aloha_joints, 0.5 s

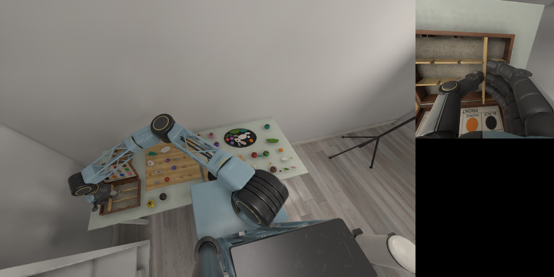R joints -33 95 78 82 -96 71 25, 294 762 58, -1 12 -99, -2 99 12, 0, tips 0 -12 175, 30 9 177, 0 9 178, -30 10 177. Torso joints 710. Base. Head -12 57. Camera 8 189 988, 53 -11 -84, -20 -98 0
[-0.577, 1.659, 1.359, 1.428, -1.676, 1.241, 0.444, 0.00, 0.000, -0.012, 0.175, 0.030, 0.009, 0.177, 0.000, 0.009, 0.178, -0.030, 0.010, 0.177, 0.710, 0.000, 0.000, 0.000, -0.204, 0.998]

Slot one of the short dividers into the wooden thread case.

[-0.579, 1.663, 1.355, 1.424, -1.678, 1.237, 0.443, 0.00, 0.000, -0.012, 0.175, 0.030, 0.009, 0.177, 0.000, 0.009, 0.178, -0.030, 0.010, 0.177, 0.710, 0.000, 0.000, 0.000, -0.204, 0.998]
